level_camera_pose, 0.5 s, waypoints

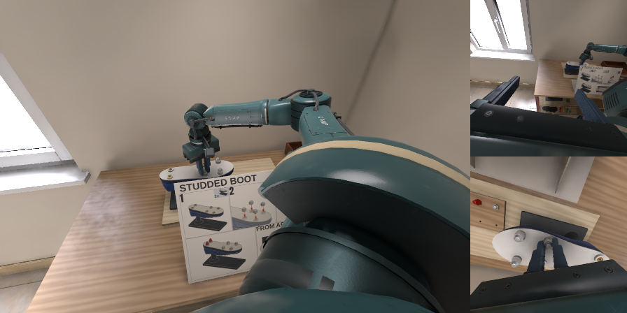R -110 454 502, -1 100 0, -77 -1 -64, 15. L -374 32 -199, -15 45 88, 99 13 11, 110. Base. Head -54 38. Camera 632, 0 62 79, 100 0 0
R473613376499600500423499436015 L406508200485545588599513511110 B500500500 E500500

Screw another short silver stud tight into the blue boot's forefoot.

R472613376499600500409499541010
